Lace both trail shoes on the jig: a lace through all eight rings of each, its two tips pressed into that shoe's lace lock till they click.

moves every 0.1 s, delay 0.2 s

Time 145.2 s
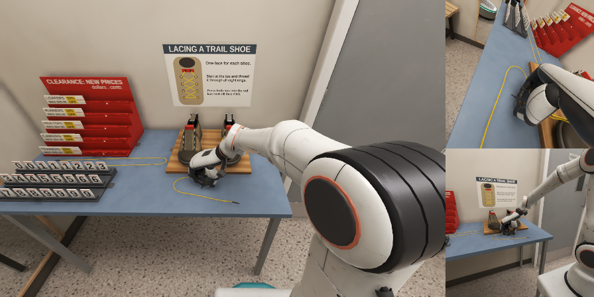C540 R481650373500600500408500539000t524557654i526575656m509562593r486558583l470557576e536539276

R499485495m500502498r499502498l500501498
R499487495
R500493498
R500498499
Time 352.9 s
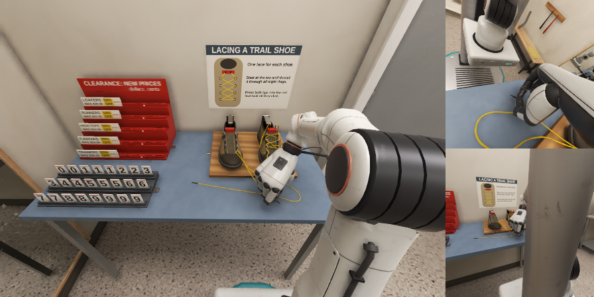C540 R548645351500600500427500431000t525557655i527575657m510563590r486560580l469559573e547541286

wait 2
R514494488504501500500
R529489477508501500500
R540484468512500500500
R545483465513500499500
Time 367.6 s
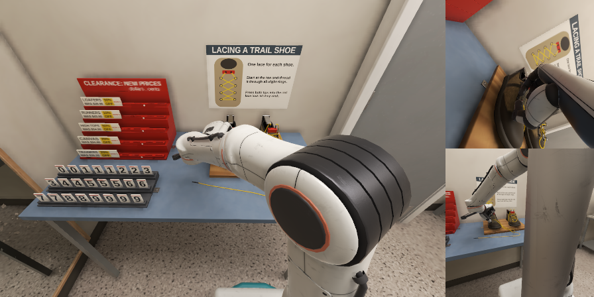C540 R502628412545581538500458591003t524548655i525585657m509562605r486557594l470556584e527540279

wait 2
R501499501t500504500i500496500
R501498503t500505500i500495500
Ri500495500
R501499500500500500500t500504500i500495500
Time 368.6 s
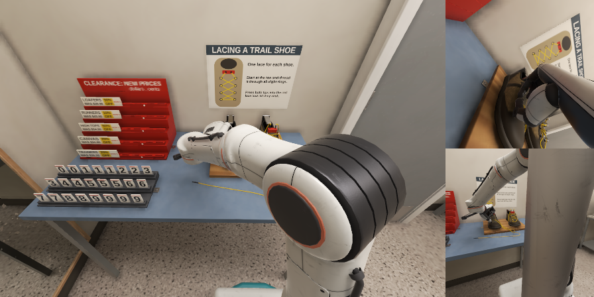C540 R502628413545581538500458591000t524555655i526577657m509562605r486557594l470556584e527541280

Rt500501499i500498499
Rt500503498i500496498m500500498r500500498l500500498
Ri500495497m500500495r500500496l501500496
Rr500500496
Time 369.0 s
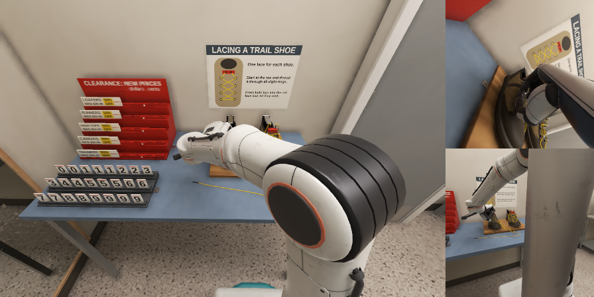C540 R502628413545581538500458591000t525557655i527575657m509562605r486557594l470556584e527540280

Rt500504498i501496498m500500495r500500496l501501496
R500499499500500501500m500500496r500500496l501501496
R495498501502500510500m500500496r500501496
R489498502504500518500m500500496r500501496l500501497
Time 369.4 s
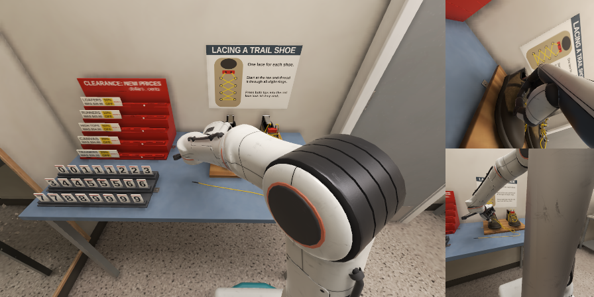C540 R502628413545581538500458591000t525557655i527574657m509562599r486557588l470556579e527540280

R488498502505500520500
R489498501504500518500m500501497r500501497l500501498
R494499500502500511500m500501497l500501498
R499499500501500504500r499502498
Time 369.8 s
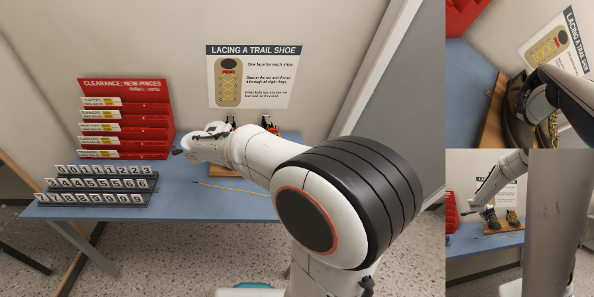C540 R496628414524587542511454588000t524557655i527574657m509562594r486558584l470558576e530540277

hold
hold
R498498491495488499500
R494497484489477498500
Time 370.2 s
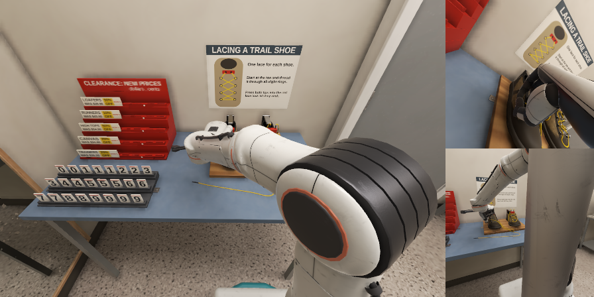C540 R495628414518588543514454588000t524557655i527574657m509563592r486559582l469559574e530539277

R495495485490479499500m500500501l501500501
R496496490494486500500m500500502r500500501l501499501
R497498493496490500500m500500503r500500502l501499502
R498498494496491500500
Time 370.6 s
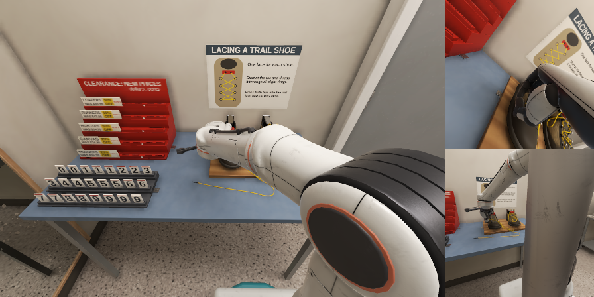C540 R492628409511593536490465593000t524557655i527574657m509563592r486560582l469559574e535538270

R498498494495491500500m500500503r500500502l501499502
R498498494495491500500r500499502
R498498494496491500500l500499502
R498498494496491500500m499499501r500500501
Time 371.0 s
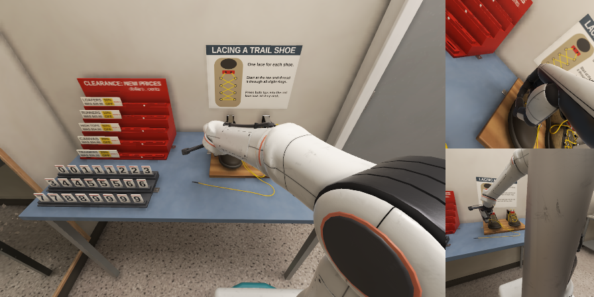C540 R490627406507595531476471593000t524557655i527574657m510563595r486559585l470557577e537537268

R498498494496491500500
R498498494496491500500
R497498493496491500500
R497499492495490500500
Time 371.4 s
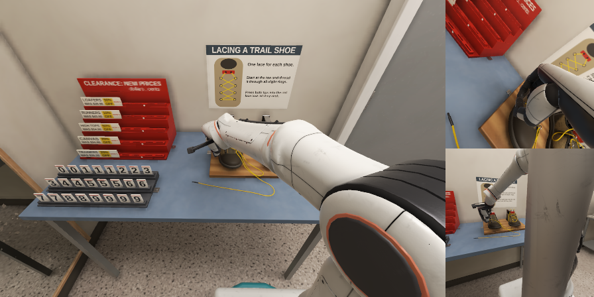C540 R489627403504596526463477590000t524557655i527574657m509562597r486559586l469557578e537537267

R497499491495489500500
R496499491495488500500
R496499491495488500500
R496499491494489500500
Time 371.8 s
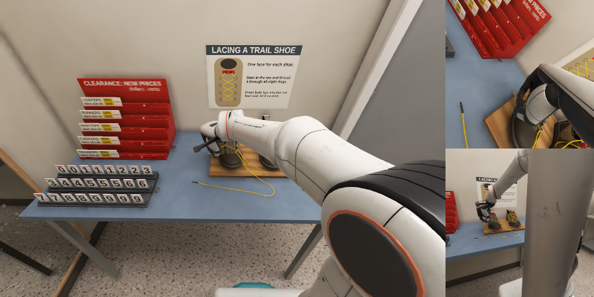C540 R488627400502598521449483585000t524557655i527574657m509562597r486559586l469557578e538537268

R496500488494488499500
R496503479494483499500
R495507468494480499500
R496510461496481499500
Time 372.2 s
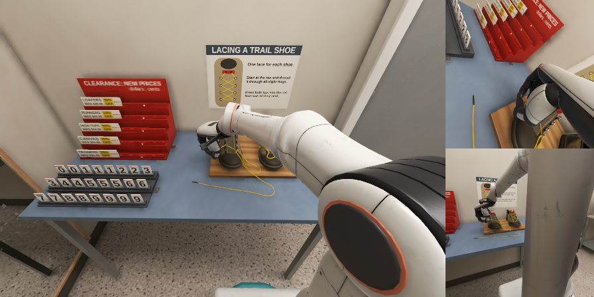C540 R486627394501599513434491574000t524557655i527574657m509562597r486559586l469557578e538538269

R497514456497483499500
R498516454498484499500
R497517453498484499500
R496516455497487500500
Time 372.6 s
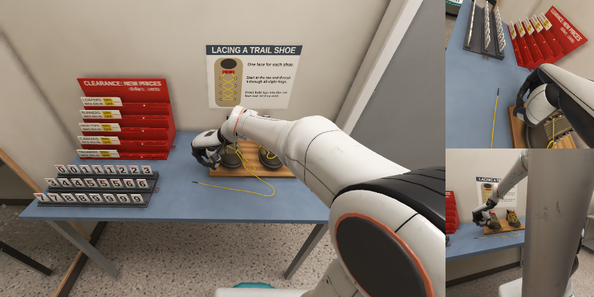C540 R484632377500600509416495553000t524557655i527574657m509562597r486559586l469557578e539537262

R494517457496490500500
R492517461494494499500
R491517467494497499500
R493516477495499500500
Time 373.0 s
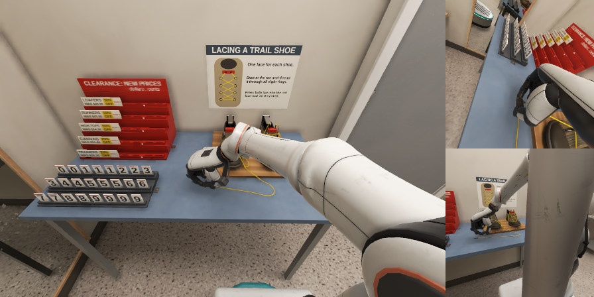C540 R481640359500600507407497538000t524557655i527574657m509562597r486559586l469557578e541537255

R496515488496500501500t501504498
R501515499
R504514505m500501498r500501498l501501499
R503508504m500501497r500501497l501501498
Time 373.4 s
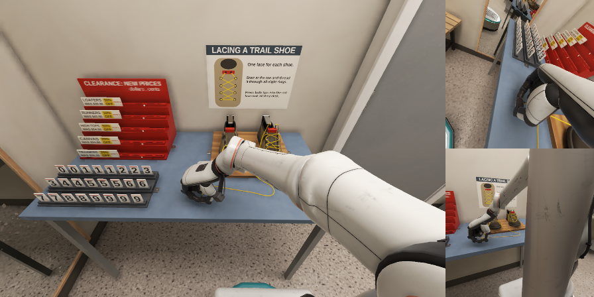C540 R478647350500600501407500536000t524557655i527574657m509562597r486559586l469557578e541537256

Rm500501497l501501497
hold
hold
Rm500500501l500500501
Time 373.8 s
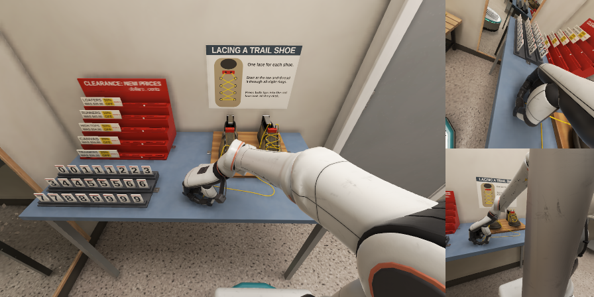C540 R479650352500600500407499536000t524556655i527574657m509563594r486559583l470558576e540537258

Rm500499502r500500501
Rt500503499i500498499m500500501
Rt500501500i500499500m500500499r500500499l500500499
Rt500499500i500501500r500500499
Rt500498500i500502500
Rt500497500i500503500
Rt500497500i499504500
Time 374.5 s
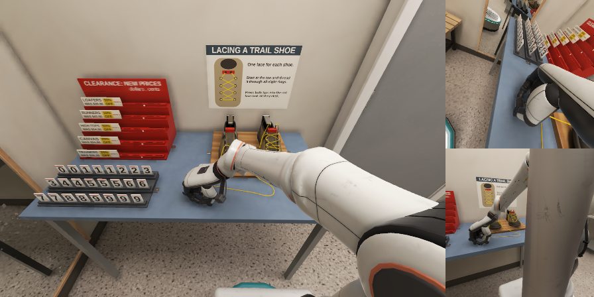C540 R479650352500600500407500536000t524556655i527574656m509563594r486559583l469558575e540537258

Rt500493501i498510501m500500503r500499503l501500502
Rt500491501i498512501m500501505r499500505
Rt500491501i498510501m500501506r499500505l500499502
Rt500494500i499507501m500501505r500501505l500499502
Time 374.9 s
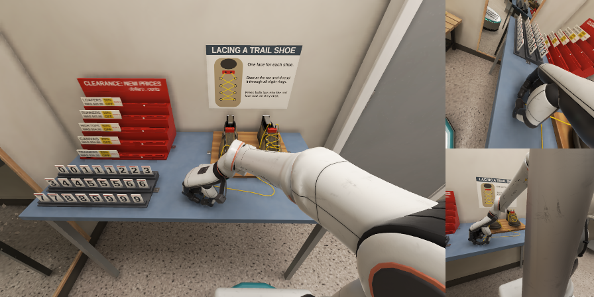C540 R479650352500600500407500536000t524551655i526581656m509563595r486559585l469558576e540537258

R501499501t500496500r500500503l500499502
R502494505t500501500i499504501m500498506r500498505l501499507
R505491511t500504500i499500500l501499506
R507491517t501508498i501495498m500499501r500499500l501500502
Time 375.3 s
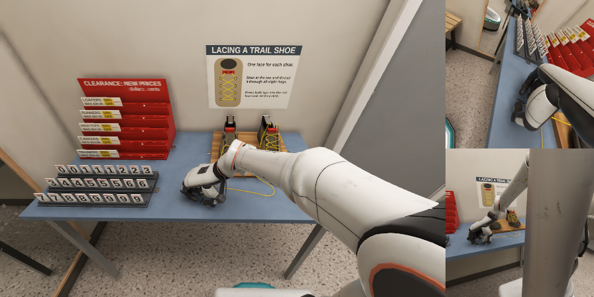C540 R479649352500600500407500536012t524543655i525590657m509564601r486559591l469556579e540537258

R508494518t500501500i500499500m500500499r500500499l501500500
R505497511t500498500i500499500m500500501r500500501l500500501
Rt500500499i500498499m499500500r500501500l500500501
Rt500505497i501494497m500500496r500500496l500501497
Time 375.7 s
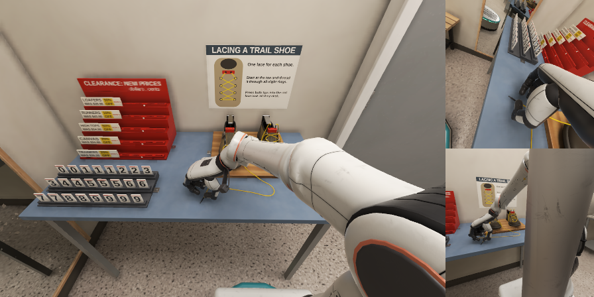C540 R482646359500600500407500537005t525548654i525588656m509562604r486557592l470556583e539537262

Rt500501501i500497501m500500501r500500501l501500500
Rt500500501i500499501m500500502r500499501
Rt500497502i500501501r500500503l500499502
Rt500499501m500501501l500500501
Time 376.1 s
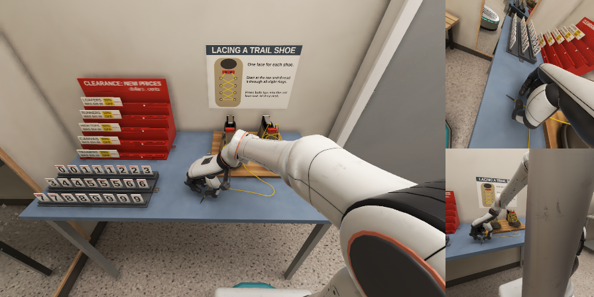C540 R482646359500600500407500536002t525550654i525585656m509561604r486557592l470556583e539537262

Ri500499500
hold
hold
hold
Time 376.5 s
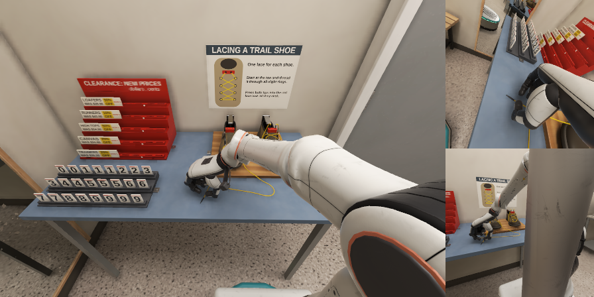C540 R482646359500600500407500536004t525548655i525585656m509562605r486557594l470556585e539537262

hold
hold
hold
hold
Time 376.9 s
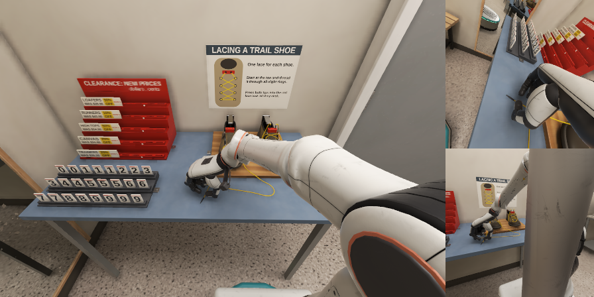C540 R482646359500600500407500536004t525548655i525585656m509562605r486557594l470556585e539537262

hold
hold
hold
hold
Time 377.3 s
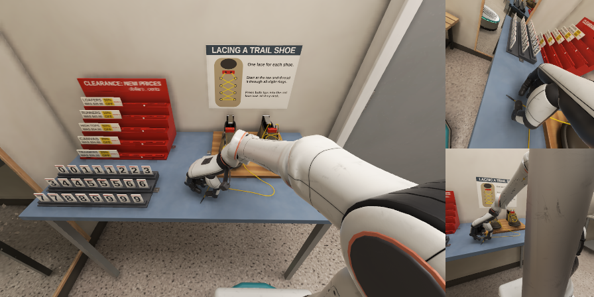C540 R482646359500600500407500536004t525548655i525585656m509562605r486557594l470556585e539537262

hold
hold
hold
R501502495500503500500
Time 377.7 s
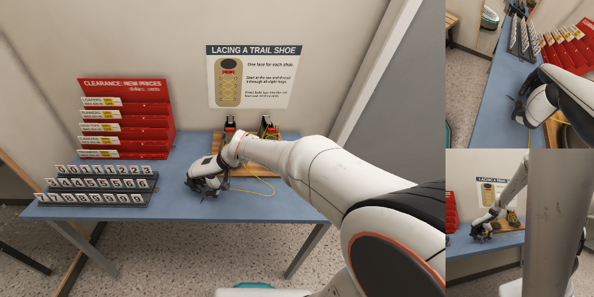C540 R482646359500600500407500536004t525548655i525585656m509562605r486557594l470556585e539537262

R502505491500505500500
R501505492
R501504497500501500500
R501506500
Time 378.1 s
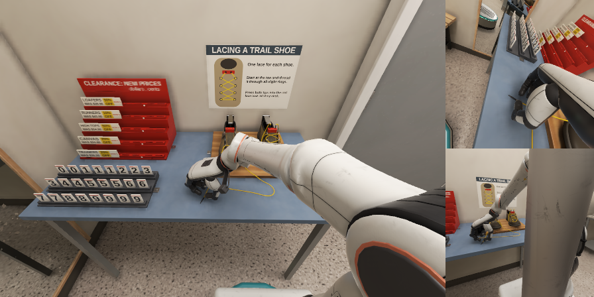C540 R482648357500600500409500541004t525548655i525585656m509562605r486557594l470556585e540537260

R501507500
hold
R501503499
hold
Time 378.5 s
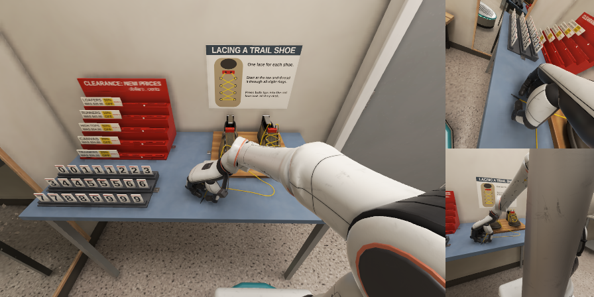C540 R482650357500600500409500541003t525548655i526585656m509562605r486557594l470556585e540537261

Ri499501501
Ri499501502
hold
hold
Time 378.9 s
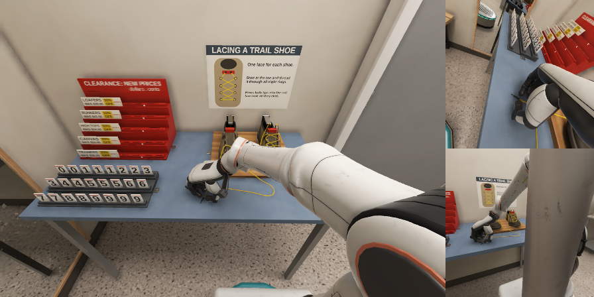C540 R482650357500600500409500541003t524548654i525584656m509562605r486557594l470556585e540537261

Rt500505500i500496501
hold
hold
R501502499t500503500i500496501
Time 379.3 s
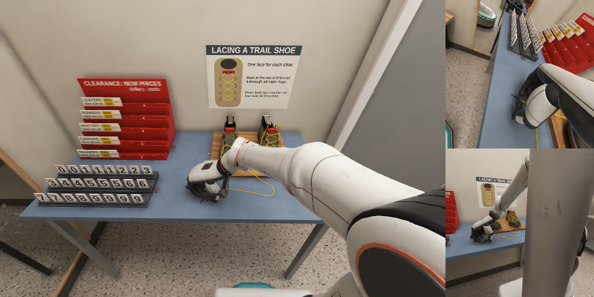C540 R482650357500600500409500541000t525551655i526582656m509562605r486557594l470556585e540537261

Rt500503500
Rt500503500i500496501
Rt500504500i500496501
Rt500504500
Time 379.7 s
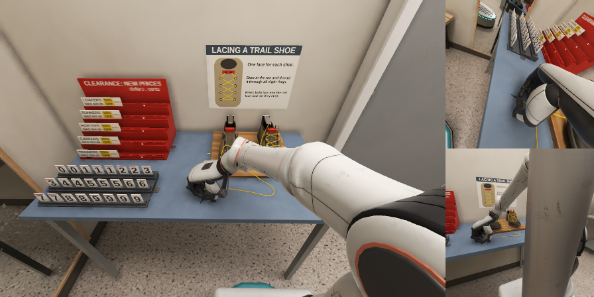C540 R482650357500600500409500541000t525555654i526578656m509562605r486557594l470556585e540537261

Rt500502499i500498500r500500499
Rt501510494i502491495m500500497r500500496l500500497
Rt502517491i503484491m500499495l501500496
Rt503519489i504482489r500500496l501501496
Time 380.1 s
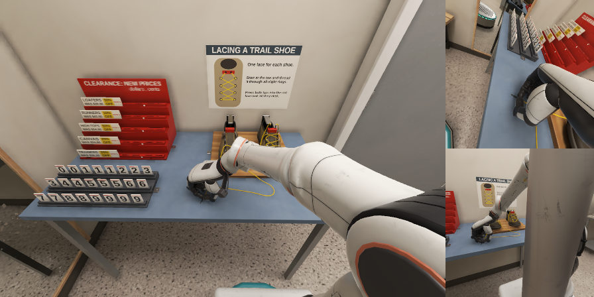C540 R482650357500600500409500541000t525557655i526576656m509562605r486557594l470556585e540537261

Rm500500495r500500496l501501496
Rm500500495r500500496
Rm500500496r500501496l501501497
Rm500500496r500501496l500501497
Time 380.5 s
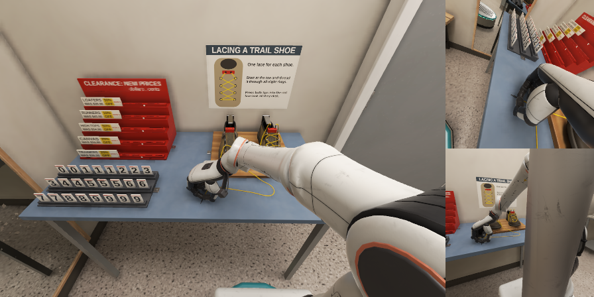C540 R482650357500600500409500541000t524558654i526576656m509561599r486557588l470557579e540537261

Rm500500496r500501496l500501497
hold
Rm500501496r499501497l500501497
hold
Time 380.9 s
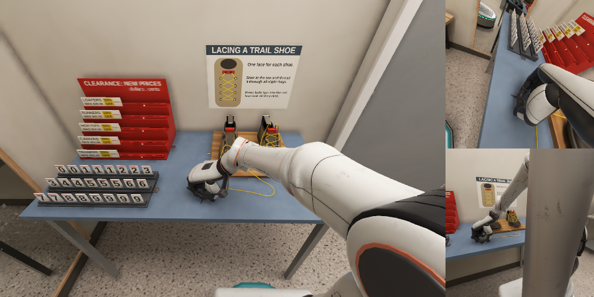C540 R482650357500600500409500541000t524558654i526576656m509561593r486558583l470558575e540537261

R501501500
R501497500m500502499r500502498l500501499
R501492498
R499486496
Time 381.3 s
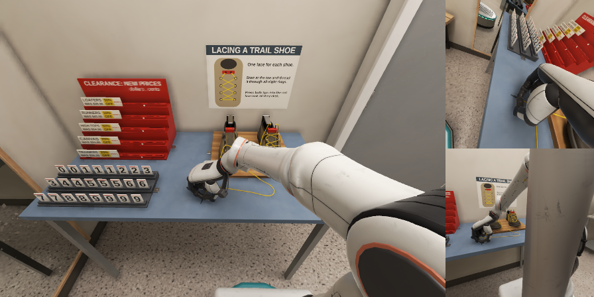C540 R482650357500600500409500541000t524558654i526576656m509562590r486559581l469559573e540537260

R498486495
hold
hold
R501500500
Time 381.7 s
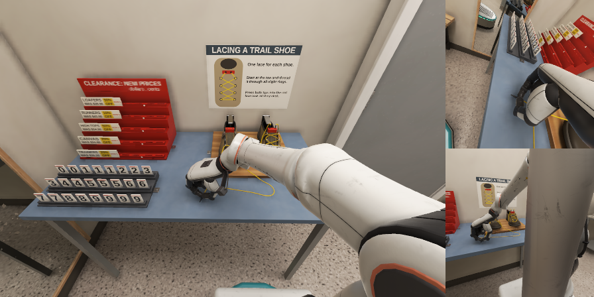C540 R482645355500600500409500541000t524558654i526576656m509564589r486560579l469560572e541537257

hold
hold
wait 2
R497480496498500501500
R493460492496500503500
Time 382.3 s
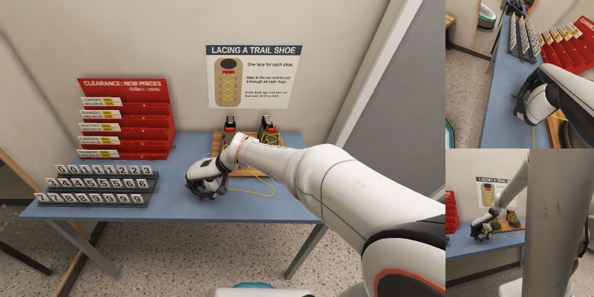C540 R482645355500600500409500541000t524558654i526576656m509564589r486560579l469560572e541537257

R491447490496500503500
R490442489495500504500
R489438488494500504500
R489438488493500504500
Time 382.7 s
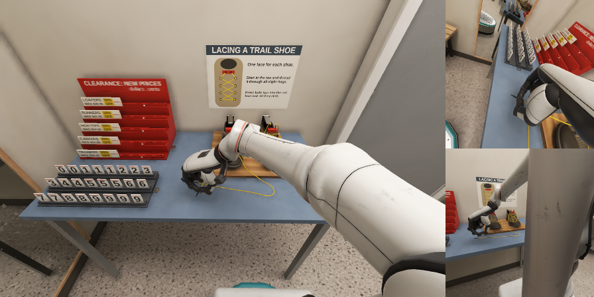C540 R478627352496600496409498541000t524558654i526576656m509564589r486560579l469560572e543538250

R489438488493500504500
R489438488493500504500
R489439488493500504500
R489439488494500504500
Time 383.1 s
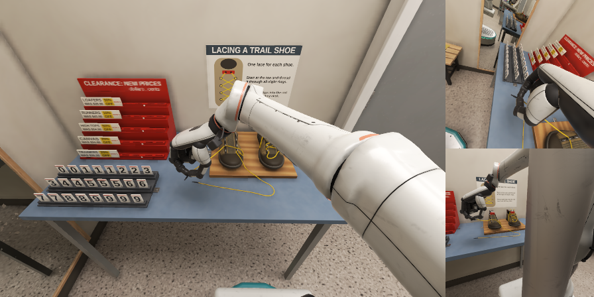C540 R473601346490599488409496542000t524558654i526576656m509564589r486560579l469560572e544538247

R491447489494500504500
R493458492495501503500
R496474499495507501500
R500490506495514498500
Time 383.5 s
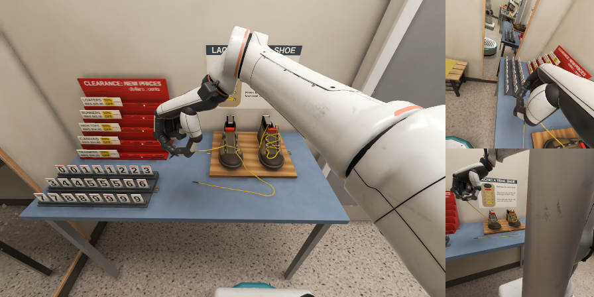C540 R468576341484597480410494543000t524558654i526576656m509564589r486560579l469560572e544538249

R504502514495524495500
R506510520494532493500
R507513522494534492500
R508514523495535492500
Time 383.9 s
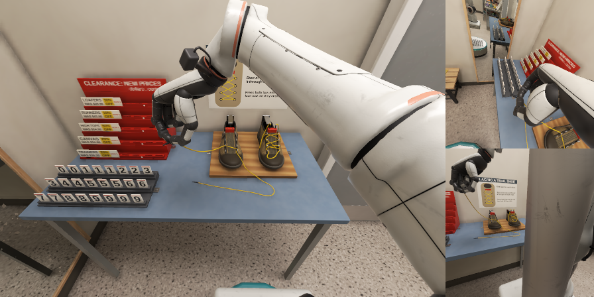C540 R469573345483596477425502567000t524558654i526576656m509564589r486560579l469560572e545538248

R508514524496536491500
R508514524496537492500
R507514525496539493500
R508515525496540494500
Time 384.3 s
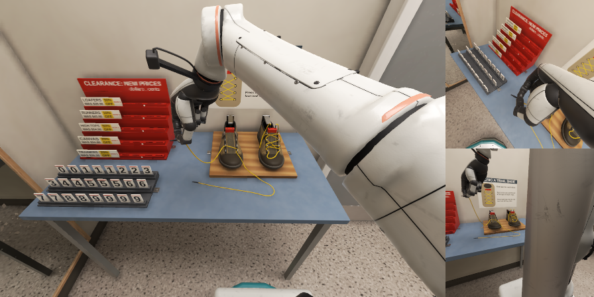C540 R472579355482596478472516594000t524558654i526576656m509564589r486560579l469560572e544537251

R508517527497543495500
R508517528499545497500
R508517528501546499500
R508517527502547500500
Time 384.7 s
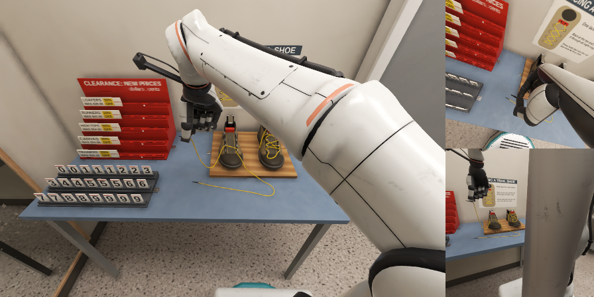C540 R474586367475596486534522591000t524558654i526576656m509564589r486560579l469560572e539537261

R507518527503548501500
R506519528503549503500
R507519529501548506500
R508519530499547510500
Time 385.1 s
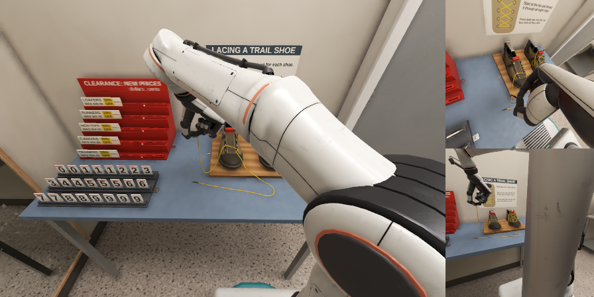C540 R477593381470595511586523546000t524558654i526576656m509564589r486560579l469560572e530539274

R508519531498547515500
R508518532498546519500
R508517531498543522500
R508517530498542524500
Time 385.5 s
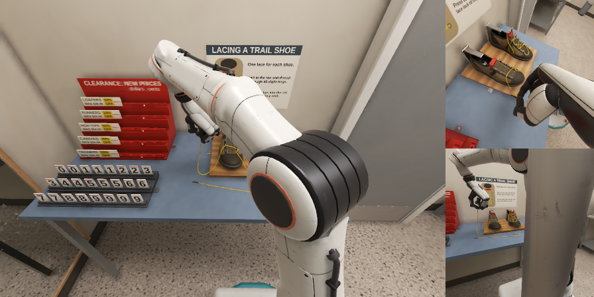C540 R480601396468589533589540478000t524558654i526576656m509564589r486560579l469560572e522545291

R508515527498538523500
R509512524499535522500
R512507518500528517500
R517502510500521512500
